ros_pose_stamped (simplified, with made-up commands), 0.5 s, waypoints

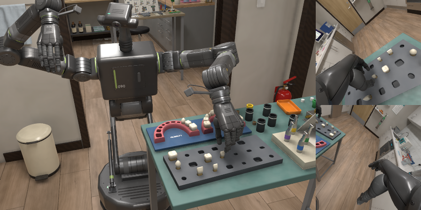R 378 -256 286, 0 0 -100, 100 0 0, 96, tips 15 -12 123, 21 106 124, 4 106 125, -13 107 122, -28 104 102. L 698 266 69, 0 0 -100, -99 -15 0, 17, tips 15 -24 125, 15 -70 125, 6 -44 74, -10 -40 66, -21 -39 60. Base. Camera 1396 -35 617, -87 12 -47, 15 99 -4
right_pose: {position: {x: 0.3785, y: -0.2560, z: 0.2864}, orientation: {x: -0.707, y: -0.707, z: 0.000, w: 0.001}}
right_gripper: {position: 0.0960}
right_thumb: {thumb_x: 0.0150, thumb_y: -0.0121, thumb_z: 0.1231}
right_index: {index_x: 0.0211, index_y: 0.1057, index_z: 0.1242}
right_middle: {middle_x: 0.0039, middle_y: 0.1063, middle_z: 0.1253}
right_ring: {ring_x: -0.0125, ring_y: 0.1067, ring_z: 0.1216}
right_little: {little_x: -0.0282, little_y: 0.1044, little_z: 0.1022}
left_pose: {position: {x: 0.6984, y: 0.2657, z: 0.0691}, orientation: {x: 0.758, y: -0.652, z: 0.000, w: 0.001}}
left_gripper: {position: 0.0171}
left_thumb: {thumb_x: 0.0151, thumb_y: -0.0245, thumb_z: 0.1246}
left_index: {index_x: 0.0151, index_y: -0.0696, index_z: 0.1254}
left_middle: {middle_x: 0.0062, middle_y: -0.0435, middle_z: 0.0743}
left_ring: {ring_x: -0.0098, ring_y: -0.0402, ring_z: 0.0659}
left_little: {little_x: -0.0214, little_y: -0.0394, little_z: 0.0599}
base: {forward: 0.0000, left: 0.0000, turn_left: 0.000}

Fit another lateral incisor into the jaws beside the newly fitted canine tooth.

right_pose: {position: {x: 0.3790, y: -0.2560, z: 0.2862}, orientation: {x: -0.707, y: -0.707, z: 0.001, w: 0.002}}
right_thumb: {thumb_x: 0.0149, thumb_y: -0.0120, thumb_z: 0.1231}
right_ring: {ring_x: -0.0126, ring_y: 0.1067, ring_z: 0.1216}
left_pose: {position: {x: 0.6996, y: 0.2662, z: 0.0378}, orientation: {x: 0.758, y: -0.653, z: 0.000, w: 0.001}}
left_gripper: {position: 0.0039}
left_thumb: {thumb_x: 0.0152, thumb_y: -0.0344, thumb_z: 0.1246}
left_index: {index_x: 0.0153, index_y: -0.0606, index_z: 0.1255}
left_middle: {middle_x: 0.0066, middle_y: -0.0440, middle_z: 0.0737}
left_ring: {ring_x: -0.0098, ring_y: -0.0402, ring_z: 0.0660}
left_little: {little_x: -0.0212, little_y: -0.0394, little_z: 0.0600}
base: {forward: 0.0000, left: 0.0002, turn_left: 0.000}
